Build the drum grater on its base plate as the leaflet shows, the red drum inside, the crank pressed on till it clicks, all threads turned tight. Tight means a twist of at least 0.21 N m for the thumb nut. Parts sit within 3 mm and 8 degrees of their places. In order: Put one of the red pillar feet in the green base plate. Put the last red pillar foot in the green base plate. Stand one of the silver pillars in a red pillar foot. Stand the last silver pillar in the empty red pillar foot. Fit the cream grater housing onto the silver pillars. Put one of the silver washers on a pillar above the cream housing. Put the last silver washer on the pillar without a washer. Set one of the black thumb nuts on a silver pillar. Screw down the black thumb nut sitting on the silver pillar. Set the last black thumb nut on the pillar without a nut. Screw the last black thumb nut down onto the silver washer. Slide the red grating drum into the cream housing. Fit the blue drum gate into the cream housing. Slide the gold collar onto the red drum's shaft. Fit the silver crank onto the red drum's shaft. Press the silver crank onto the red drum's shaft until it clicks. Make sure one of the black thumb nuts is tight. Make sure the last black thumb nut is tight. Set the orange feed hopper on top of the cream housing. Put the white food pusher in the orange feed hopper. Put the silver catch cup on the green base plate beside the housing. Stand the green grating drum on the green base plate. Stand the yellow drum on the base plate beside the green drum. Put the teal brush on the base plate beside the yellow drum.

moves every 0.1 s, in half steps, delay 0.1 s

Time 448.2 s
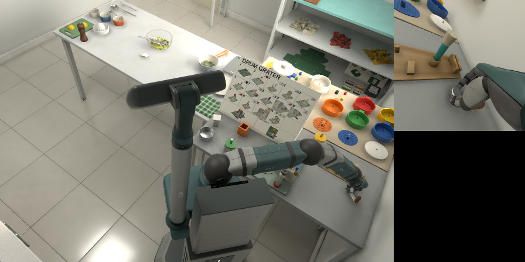C552 R711823421501600499599500516010t515529623i516564625m507544563e612718403

R497500508467454490500
R496502505466454488500
R494502504468454484500
R492504504469456480500
R492504505468460478500
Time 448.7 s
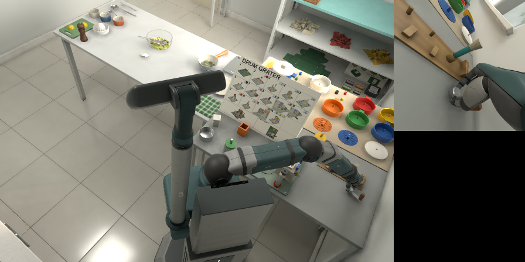C552 R711822422518595473584500554009t515529623i516564625m507544563e611717406

R492506504469462474500
R493506502470466472500
R494506500477474477500
R496504501483482483500t502512497i502488496
R497502501491492490500t501504499i501496499
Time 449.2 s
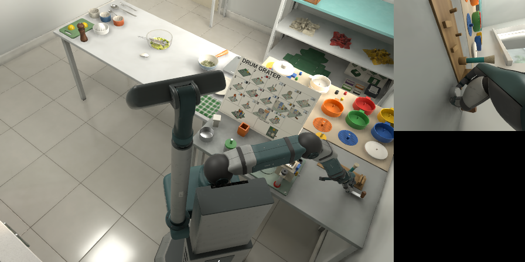C552 R710823422547579461564500577009t515529623i516564625m507544563e610714407

R498502499t500499500i500501500
R500502500500500500500t500497500i500503500
Rt500495500i500505500
Rt500492500i500508500m500499505
Rt500494500m500499506
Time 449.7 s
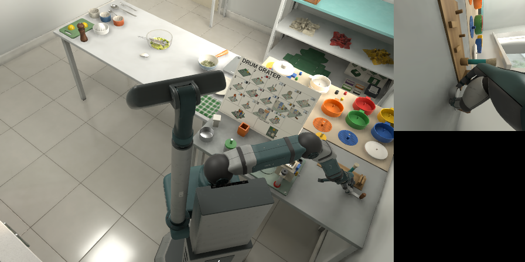C552 R710823422550577460562500578016t515525624i516568625m507544563e610714408

Ri499504500m500500506
Rt500499501m499500506
Rm499500505
Rm500500504
hold
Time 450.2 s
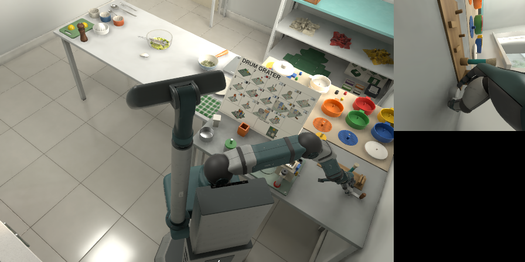C552 R710823422550577460562500578023t515520624i515574625m506543573e610714408

hold
R500476500m500500501
R500454500
R501440498502502501500
R499442497505506504500
R500454494515514512500
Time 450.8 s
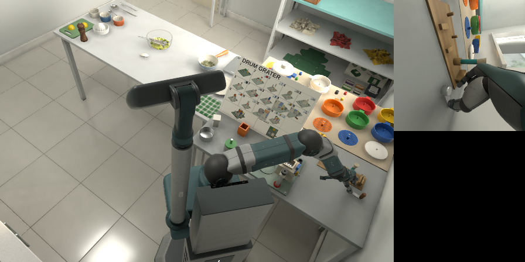C552 R710815422550577460563500578023t515520625i515574625m506543574e608709407

R502470490524524517500
R505482487528532521500
R503490486530536522500
R503496486530538524500
R503502486528538523500
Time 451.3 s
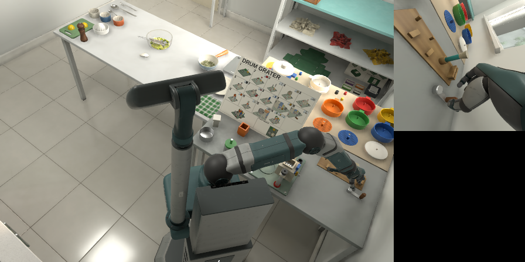C552 R710808420529590468579496562023t515520625i515574625m506543574e607704405

R502506488525534520500
R502510490520528514500
R500510494512518509500
R499512496507510505500
R501510498503506503500
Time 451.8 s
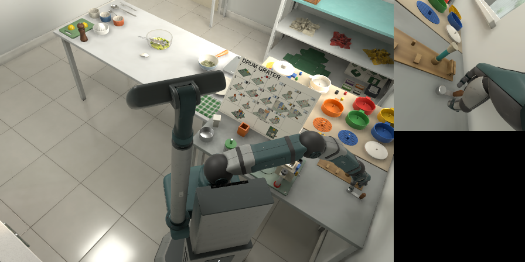C552 R709810418508598482593499538023t515520625i515574625m506543574e609707403

hold
R500502500
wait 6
R499500502
hold
hold
hold
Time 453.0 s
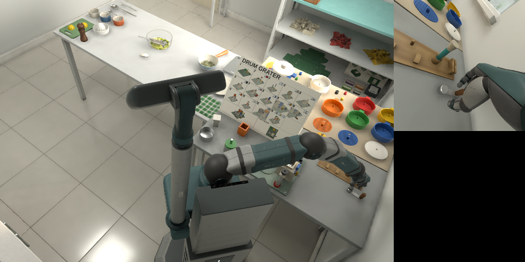C552 R709812418506598484593500536023t515520625i515574625m506543574e609708403

R502512518491484495500
R505528534484472492500
R504546529487478495500
R502552511494492498500t500505500i500496500
R499538502
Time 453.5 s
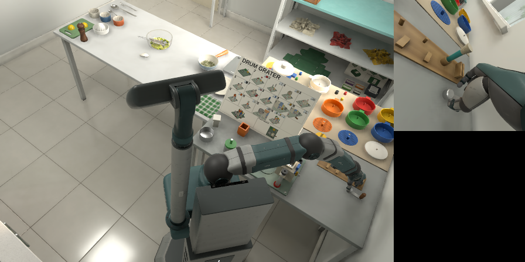C552 R710819422512597477588501548023t515520625i515573625m506543574e610713405

R500518500t500505500i500496500
Rt500505500i500496500
Rt500505500i500496500
R500500500t500505500i500496500
Rt500505500i500496500
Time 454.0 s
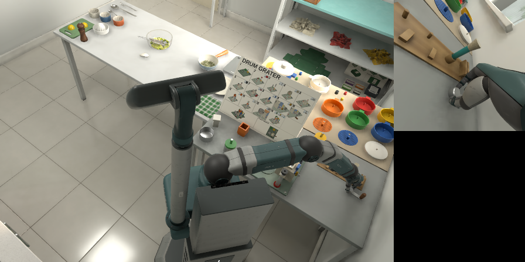C552 R710822422512597477588500548012t515528625i515568625m506543574e611717406

Rt500503499i500497499
Rt500509497i501491497m500500498
Rt501515495i502484495m500500497
Rt502518494i503483495m500500497
Rm500500497
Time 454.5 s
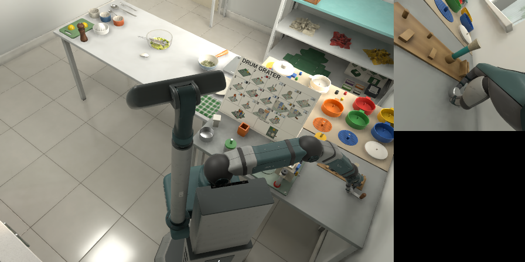C552 R710822422512597477588500548009t515530624i515566625m507543572e611717406

Rm500500497
Ri502483495m500500497
Rm500500497
hold
Rm500500497
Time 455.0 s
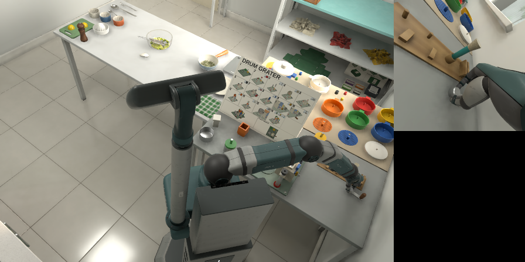C552 R710822422512597477588500548008t515531624i515566625m507544568e611717406

R499502502498498499500
R497502501493490495500m500500497
R497502503484480490500
R494502504476468483500
R492504504470460476500t501516495m500501499
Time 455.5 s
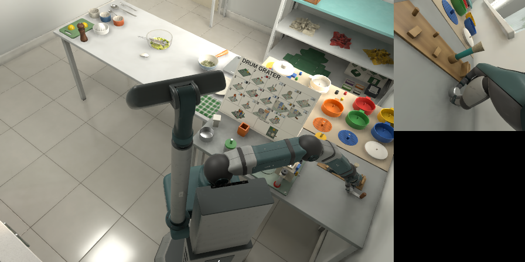C552 R710822423520594472582500557008t516531624i515566625m507544564e611716406

R492504504466460471500
R491506501466462466500
R491506501467466462500
R491508501470470459500
R493506502474478465500
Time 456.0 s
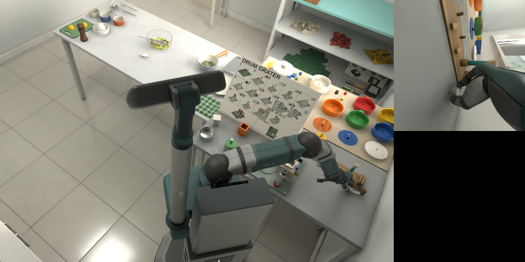C552 R710822423556572459559500581009t515531624i515566625m507544563e610714408

R496506501482486474500
R498504499490494486500
R500502500498498495500
R500502500
hold
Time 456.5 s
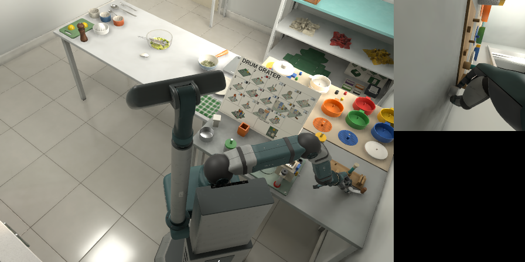C552 R709823423571557458551500586009t515531624i515566625m507544563e610717409

R500498500
R496480499501500503500
R491462501501502509500
R476450502504506523500
R459450502507510539500
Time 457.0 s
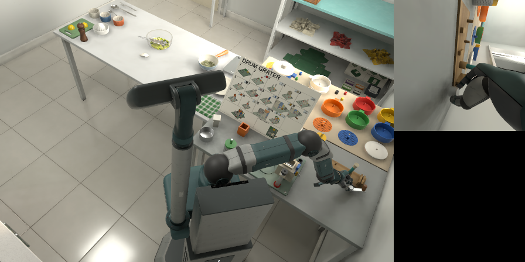C552 R708818423567561458552502586009t515531624i515566625m507544563e609712409

R448454502510514548500
R444462503509516552500
R442470502505518555500
R441474504505520557500
R441476504503522556500
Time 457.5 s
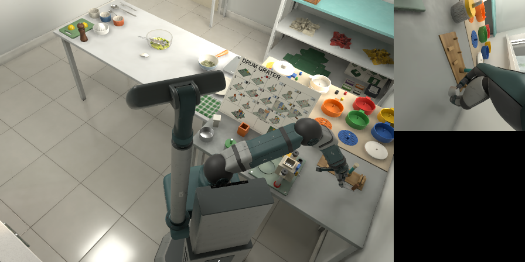C552 R692809424529585457558520579009t515531624i515566625m507544563e602695408

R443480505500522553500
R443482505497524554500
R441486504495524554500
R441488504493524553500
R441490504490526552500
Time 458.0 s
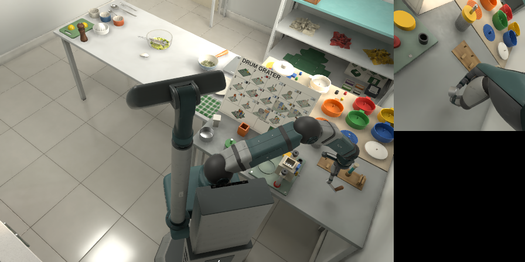C552 R675805425479587455556549567009t515531624i515566625m507544563e602694409

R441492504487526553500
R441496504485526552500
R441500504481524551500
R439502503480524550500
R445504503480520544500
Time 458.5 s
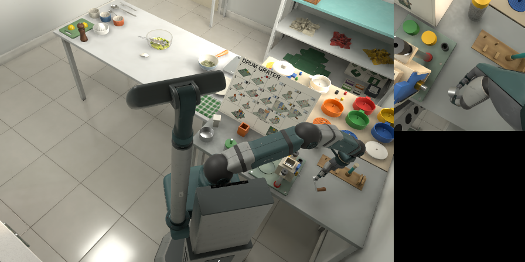C552 R658802426434560455540579547009t515531624i515566625m507544563e606706412

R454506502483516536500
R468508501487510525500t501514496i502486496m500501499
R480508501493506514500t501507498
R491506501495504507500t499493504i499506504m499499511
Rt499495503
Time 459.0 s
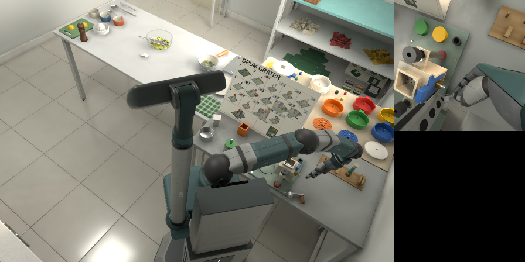C552 R648803426418537457524591533000t516543621i517554622m507545562e609717415

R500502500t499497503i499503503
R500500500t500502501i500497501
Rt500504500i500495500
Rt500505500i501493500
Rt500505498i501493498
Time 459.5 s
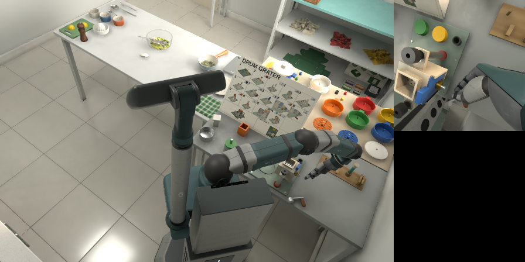C552 R648803427417537457524592532000t515540624i516555626m506544574e610719415

Rt501512496i502487495m501500497
Ri502488496
Rt501504499i501496499m500500497
Rm500500497
R495500496500502494500t500500499i500500499m500500498
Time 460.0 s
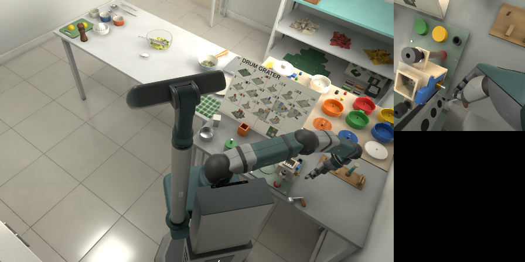C552 R648803427417537457524592532000t515542624i517553626m506544571e609719415

R490502488502506484500t500490500i499510500m500500501
R480504478505510470500t500480500i499519500m500500504
R472506471507514458500t500478500i499521500m500500505
R466506466508516450500t500485500m500500502
R462508463508518448500i499507500m500500501
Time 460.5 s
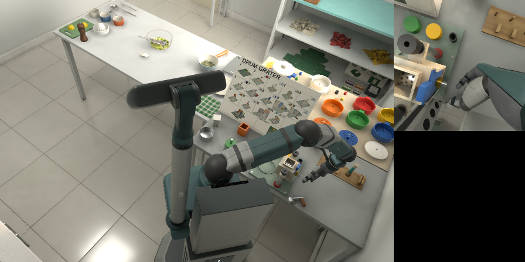C552 R644805422425557466547582533019t515523624i516571626m506544573e604701411

R463510461510520448500
R462510463510520448500i500499500m500500501
R461510462510520448500i500499500
R460512464510520448500
R460514464510520448500
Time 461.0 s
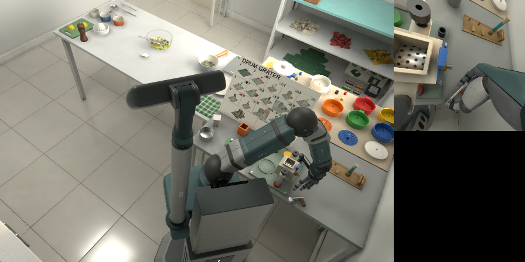C552 R635809413455588483584548526025t515519624i515574626m506544574e589677403

R462514465510520448500
R466512466511518453500
R469510469509516458500
R479508477507512469500
R487506484505508481500
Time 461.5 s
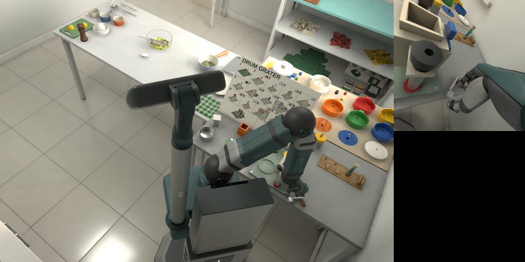C552 R628812405493600496599508514025t515519624i515574626m506544574e584671398

R493504491502504490500
R496502494500502494500
hold
hold
hold
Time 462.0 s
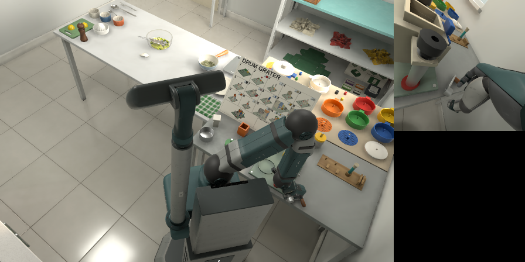C552 R627813404500600498599500511025t515519624i515574626m506544574e586673397

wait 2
R514514503504506499500i500498500
R526526503508512501500t500505499i500494499m500500499
R523530502508510501500t500502500i500498500m499500500
R508528501t500504500i500496500m500500499
R500526500t500500501i500501500m500500501
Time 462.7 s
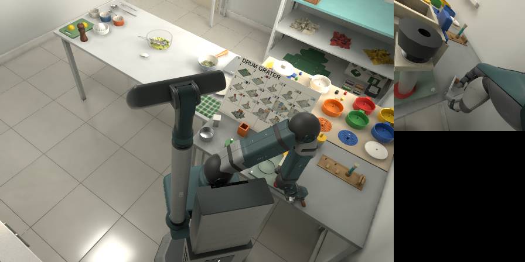C552 R630817404500600502600500505020t515522624i515571625m506544574e591677397

R500524500500500500500t500499500i500499500
R500520500t500501500
R500512500t500501500
R498506499
hold
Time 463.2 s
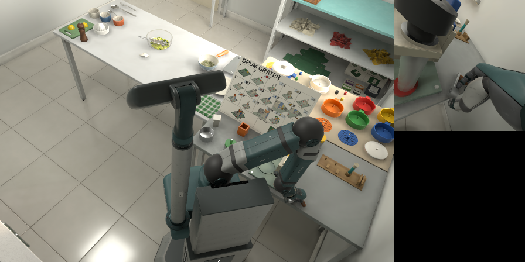C552 R630823404500600503600500505019t515522624i515571625m506543575e595682397

hold
Rt500505500i500495500
hold
Rt500505500i500495500
Rt500504500i500495500
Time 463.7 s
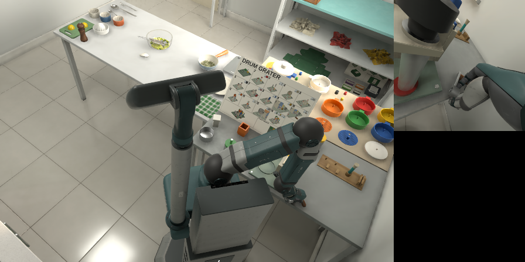C552 R630823404500600502600500505013t515526624i515567626m506543575e595682397

Rt500501500i500495500
Rt500503499i500496499m500500499
Rt500507498i501493498m500500497
Rt501511497i502491497
Rm500500497
Rt501511497i501490497m500500497
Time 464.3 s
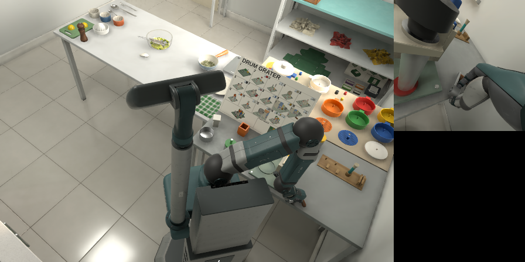C552 R630823404500600502600500505010t515528624i516564625m506544572e595682397

Rm500500497
Rm500500497
hold
Rt501512497i502488496m500500497
Rt501517495i503483494m500500497
R502496501t501518495i503482494m500500497
